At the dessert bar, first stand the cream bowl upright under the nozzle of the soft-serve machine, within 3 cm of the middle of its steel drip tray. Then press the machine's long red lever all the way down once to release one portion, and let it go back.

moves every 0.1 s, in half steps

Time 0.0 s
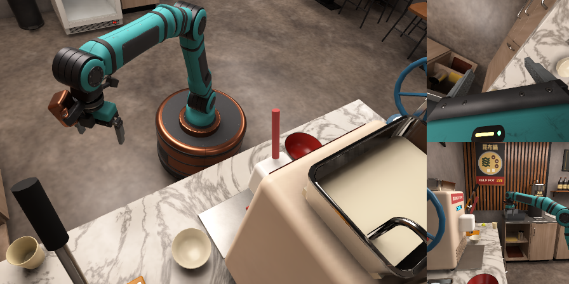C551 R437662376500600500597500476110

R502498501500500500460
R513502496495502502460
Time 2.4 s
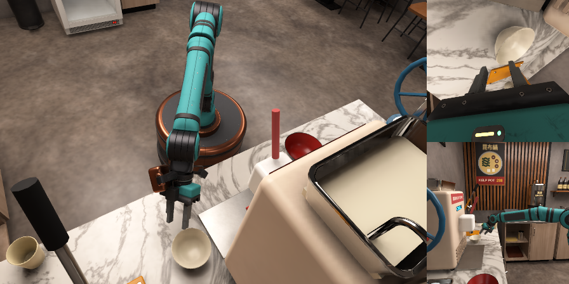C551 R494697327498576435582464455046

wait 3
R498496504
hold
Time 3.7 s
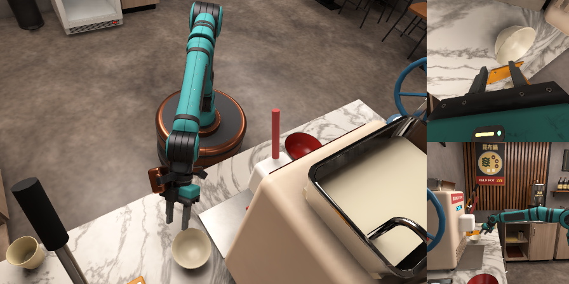C551 R494699325498576435582464455046

R500558457
R501550460
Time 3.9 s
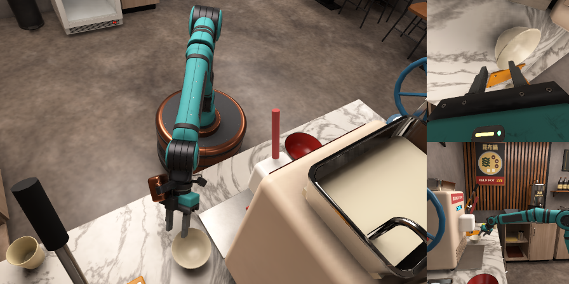C551 R494703322498576435582464455046

R500536470
R500520482
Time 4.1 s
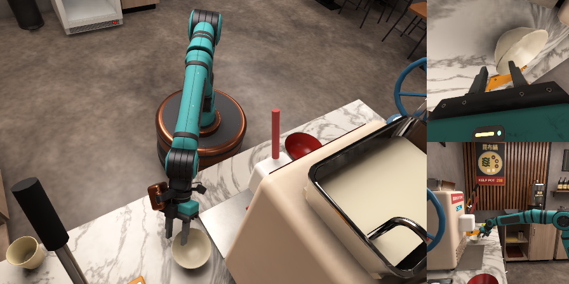C551 R494708318498576435582464455046

hold
hold
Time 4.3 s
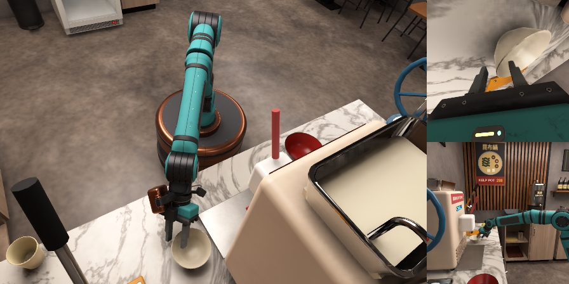C551 R494710317498576435582464455046

hold
R499496502500498500460
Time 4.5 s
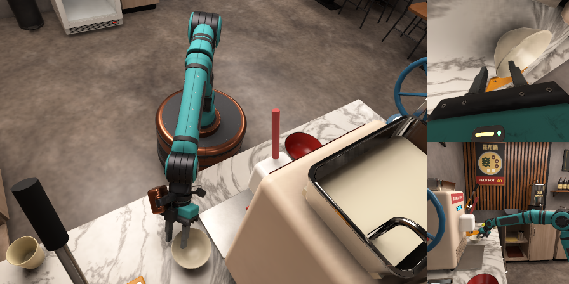C551 R494710317498576435582464455046

R499498502500498500460
R499498502500500500467
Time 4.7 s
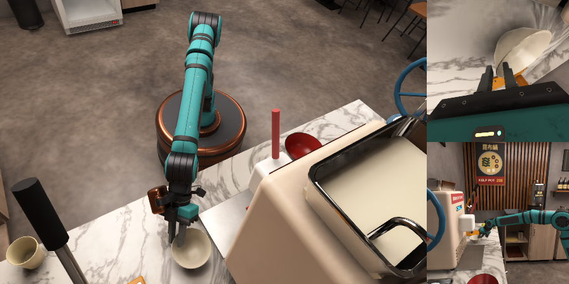C551 R494710317498576435582464456022

hold
hold
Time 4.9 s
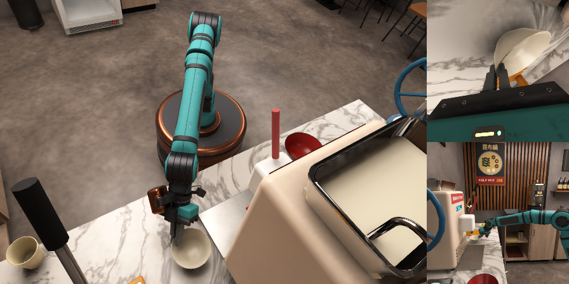C551 R494709317498576435582464456006

R499488502
R499470502
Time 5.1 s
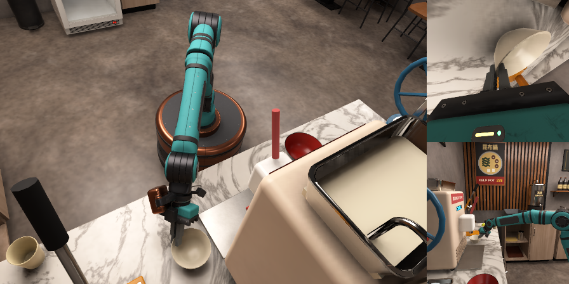C551 R494709317498576435582464456006

R501454503
R500446504
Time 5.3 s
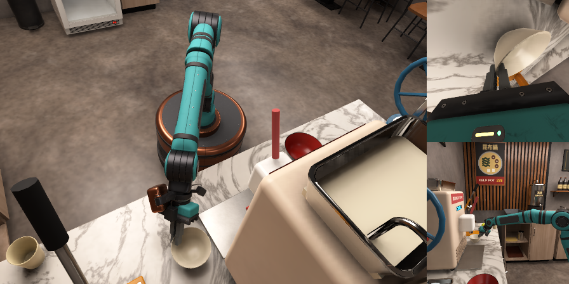C551 R494707317498576435582465455006

R501452503
R499462502
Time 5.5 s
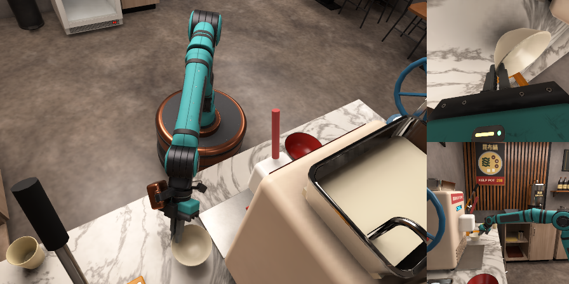C551 R494702317498576436582465455006

R499476502
R499486502498498499500
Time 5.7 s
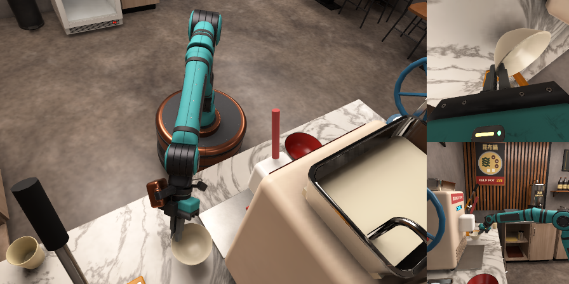C551 R494700317498576436582465455006

hold
hold
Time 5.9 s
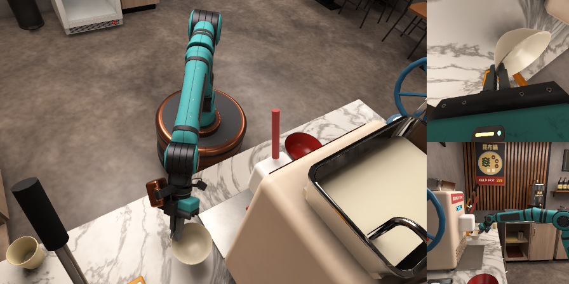C551 R494699317499576435582464456006

hold
R516498522500496500500
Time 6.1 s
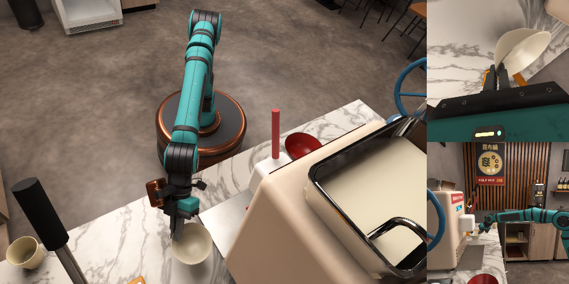C551 R494699317499576435582464456006

R537498542500492500500
R563498565500488500500
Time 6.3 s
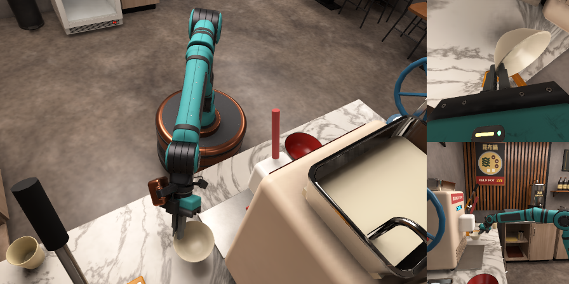C551 R496699318500576435583464457006

R583498579500486500500
R596502584500484500500
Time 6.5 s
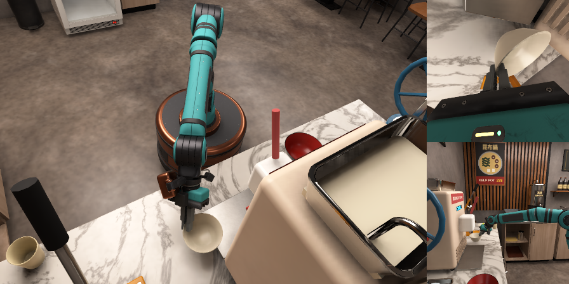C551 R504699326502576435585464461006

R605502584500482500500
R609504577501482498500
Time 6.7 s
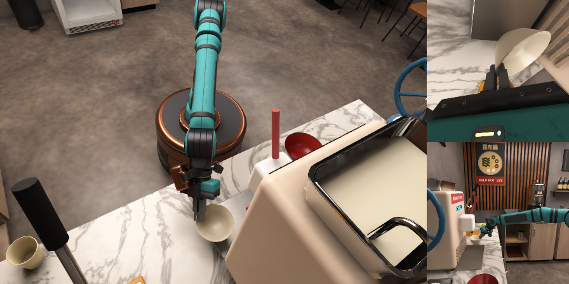C551 R513700333505576435587465466006

R610504571501484498500
R605508559501486498500
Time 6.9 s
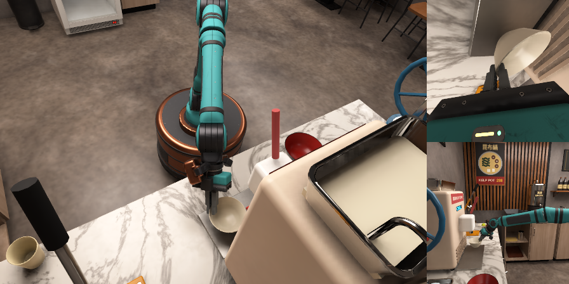C551 R523700339509576436589464470006

R595510547500490500500
R579514530
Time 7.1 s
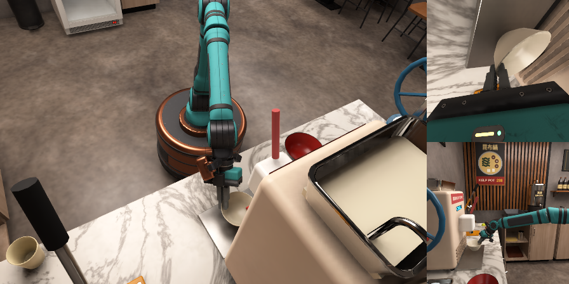C551 R529701343510576436589464472006

R564516520501496498500
R541518512
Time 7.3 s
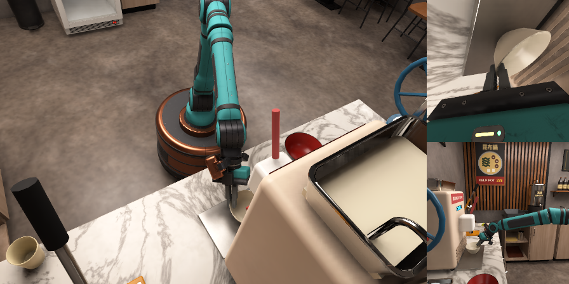C551 R538703346511576436590465474006

R519518507
R507512504
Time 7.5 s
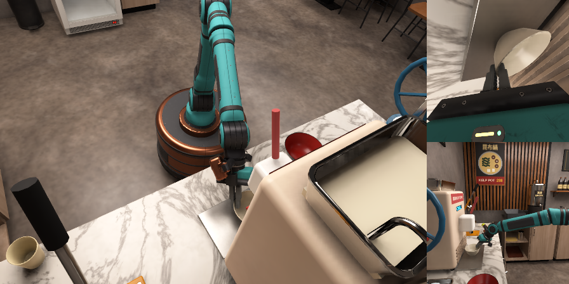C551 R540705346512576436590464474006

R501504503
hold
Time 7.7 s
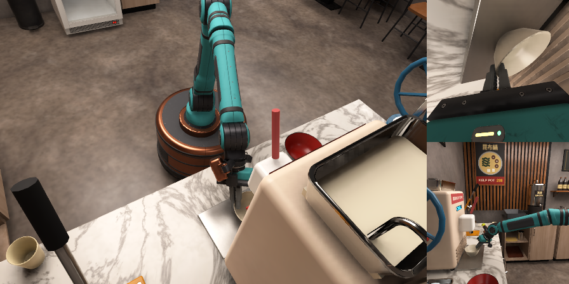C551 R540706346512576436590464474006

hold
hold
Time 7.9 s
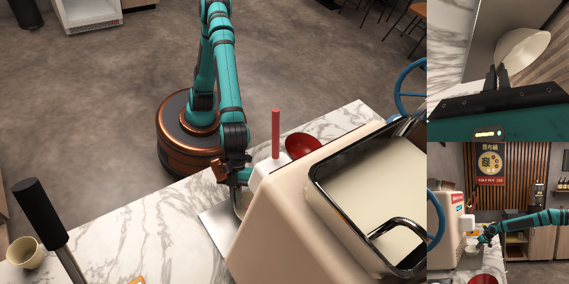C551 R540706346512576436590464474006

R499498502500500500527
hold
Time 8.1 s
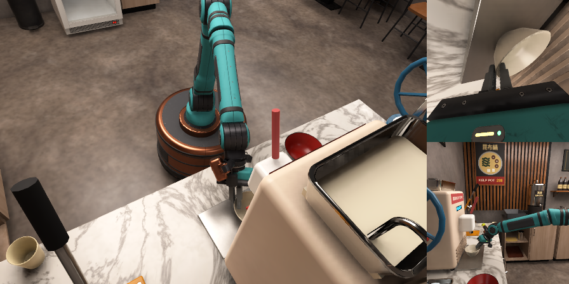C551 R540706346512576436590464474021

hold
hold
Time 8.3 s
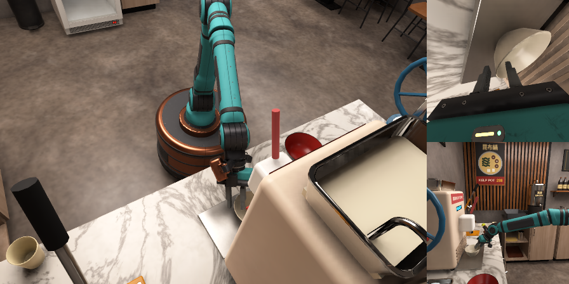C551 R540706346512576436590464474033

R497486510
R493466526
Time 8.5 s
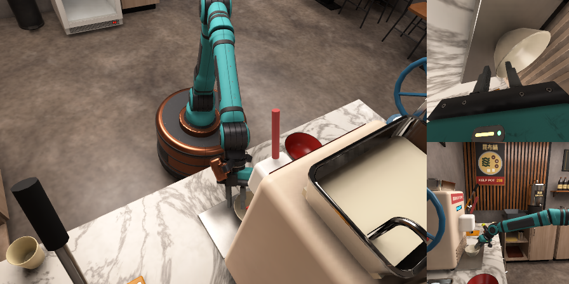C551 R540705347512576437590464474033

R490442545499498502500
R486420558498494504500
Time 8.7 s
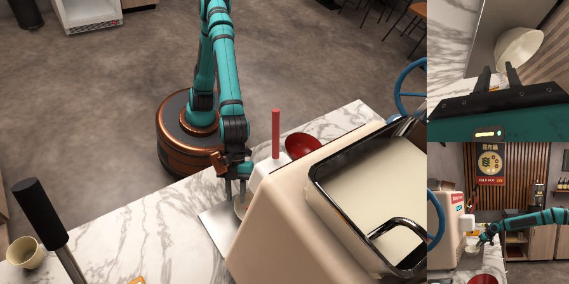C551 R540702350512576436590464475033

R485402560497488505500
R483388554496480507500
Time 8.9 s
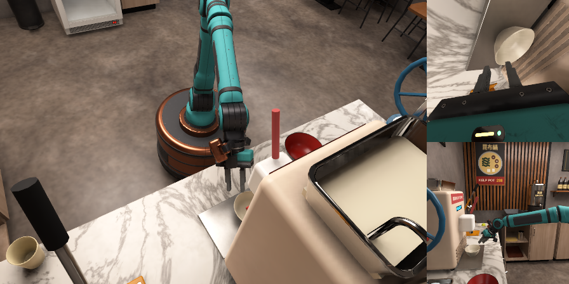C551 R538691356514576436592466479033

R485376546496474512500
R486370540495470513500
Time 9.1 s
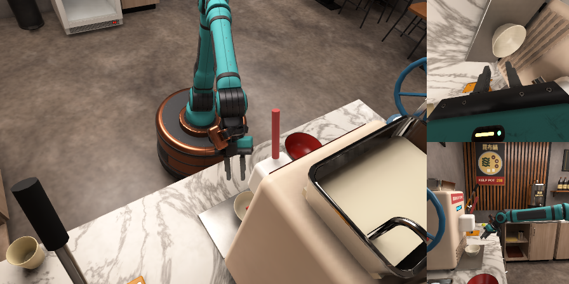C551 R537681360516575436594469487033

R491366531493468514500
R496366525493468514500
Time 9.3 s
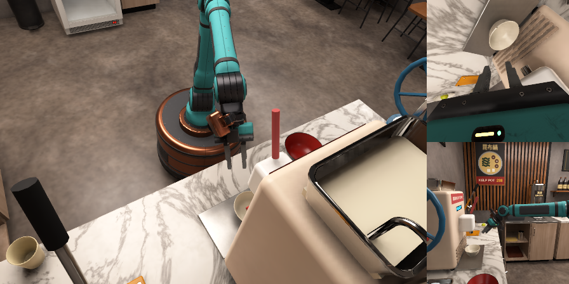C551 R536669363519575437596473497033

R500366518493468514500
R502364513493468514500
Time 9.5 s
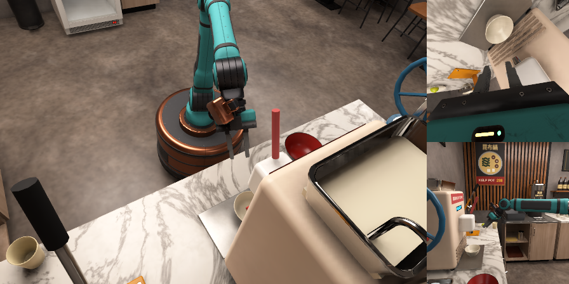C551 R536657364522575437597478507033

R503362511491466513500
R506362510491466513500
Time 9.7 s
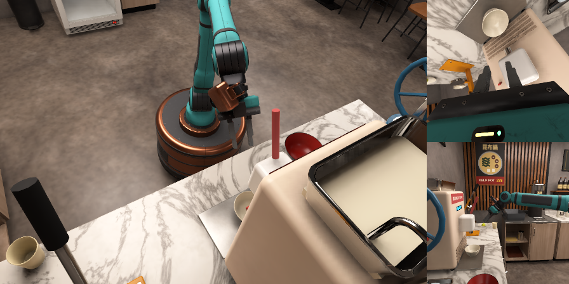C551 R537648364524574437597481515033

R506362510490466515500
R506362510490468515500
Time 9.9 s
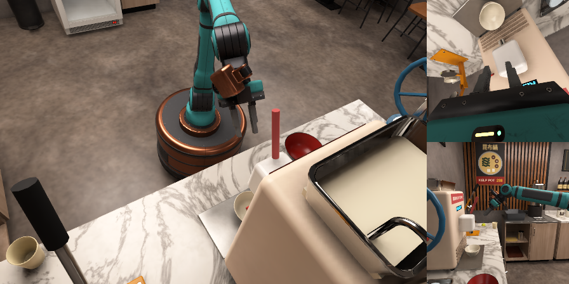C551 R537636365527574438596486526033

R506362510489468512500
R506364510489468512500
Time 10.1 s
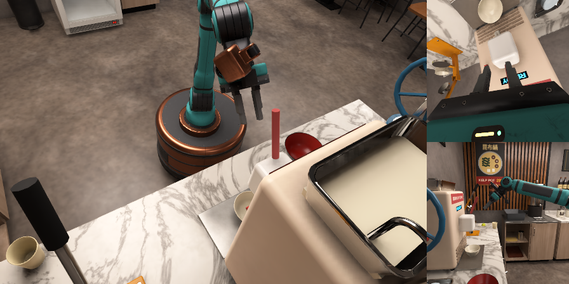C551 R538621366531573439592492538033

R511368501490470511500
R516376486493474510500
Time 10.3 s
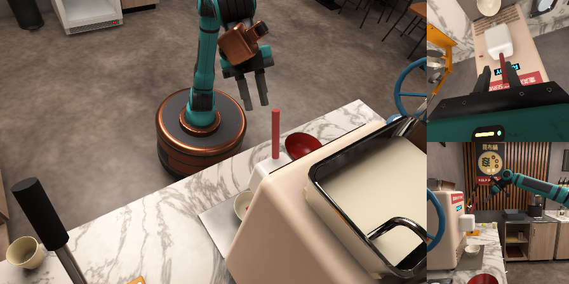C551 R539610366534572440589497546033

R524392472495482506500
R527414460
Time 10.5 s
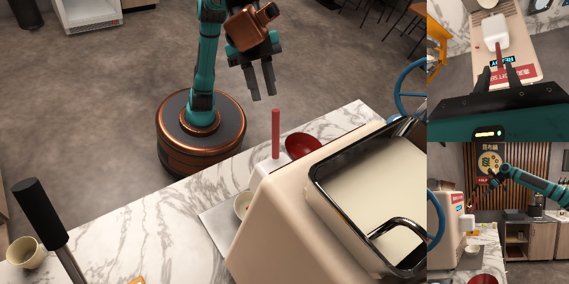C551 R540603364535572441587499550033

R527436460497496501500
R522456466
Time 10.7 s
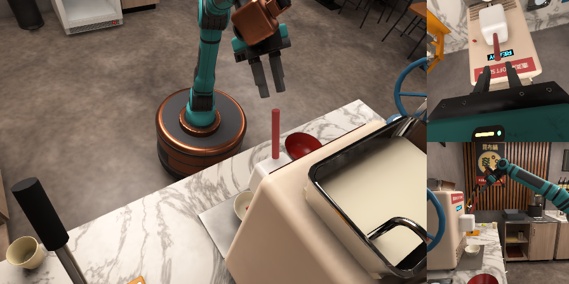C551 R543596360535572441586500551033

R513472480
hold
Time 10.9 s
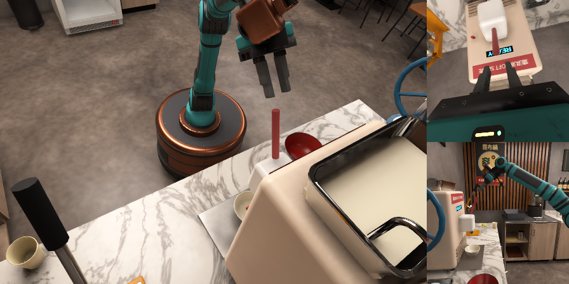C551 R545593357536572441586500552033

R500492500
R499498502
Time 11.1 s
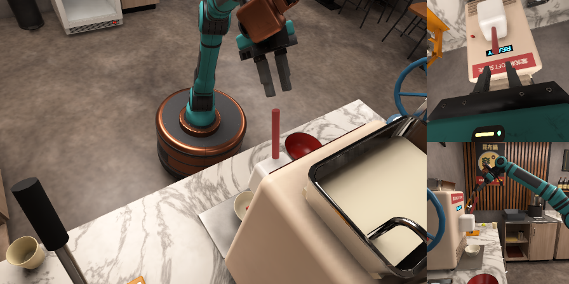C551 R545593358536572441586500552033

hold
hold
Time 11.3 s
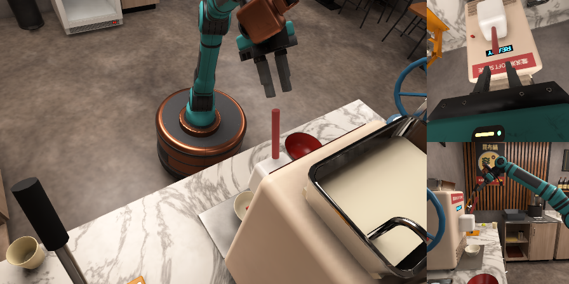C551 R545593357536572441586500552033

R506508489500500500467
R515518476
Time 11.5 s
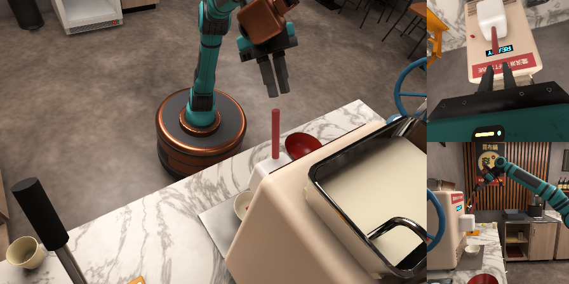C551 R545594356536572441586500552010

R525532461
R527540457
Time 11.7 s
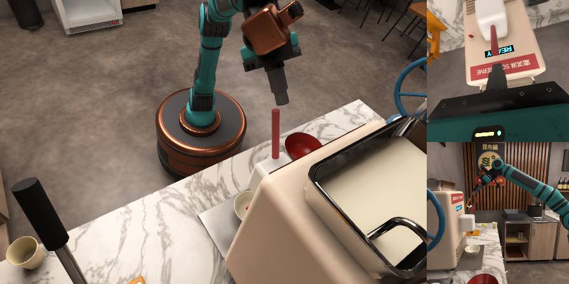C551 R548597352536572441586500552000

R519544472
R506546492498500499500
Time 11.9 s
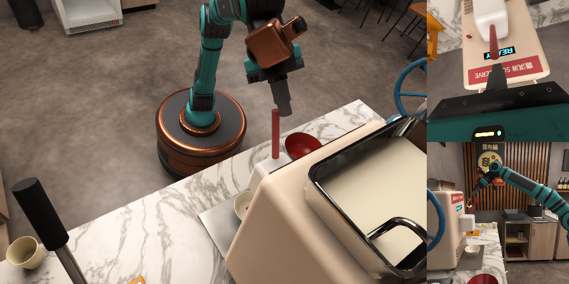C551 R549601350536572441586500552000

R490540520496500498500
R475532539495500497500
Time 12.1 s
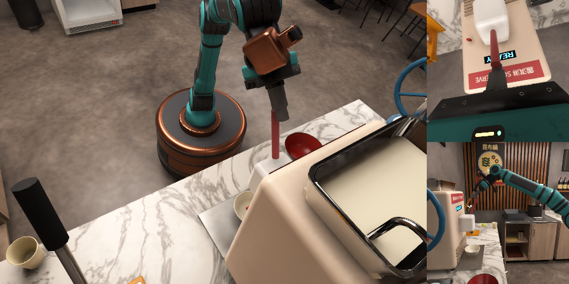C551 R549605351536571440586500552000

R469530551493500496500
R469534551491500495500
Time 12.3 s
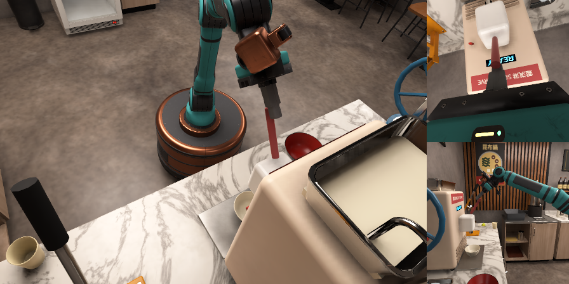C551 R546608355537570438586500552000

R470540550490500493500
R472542546490500493500
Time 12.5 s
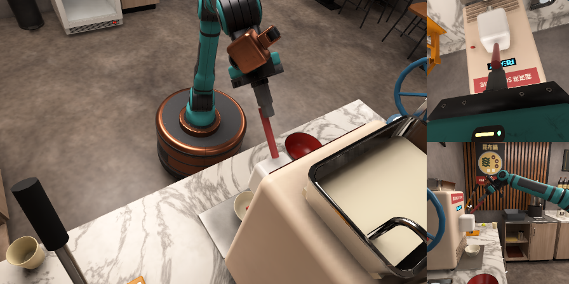C551 R544612359539567436586500552000

R475544539490500493500
R479542532491500495500
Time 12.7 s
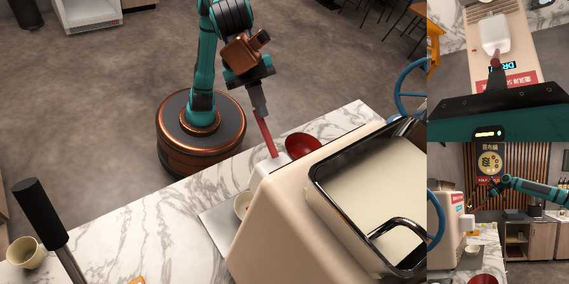C551 R542616362540564434585500552000

R484536526
R488528519496500498500
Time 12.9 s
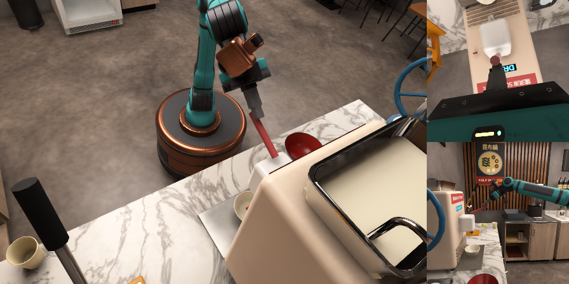C551 R541619364541562433586500552000

R494520512
R495512509
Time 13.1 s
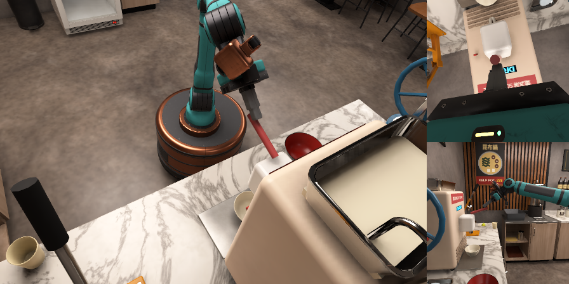C551 R540621365541561432586500552000

hold
R497504505
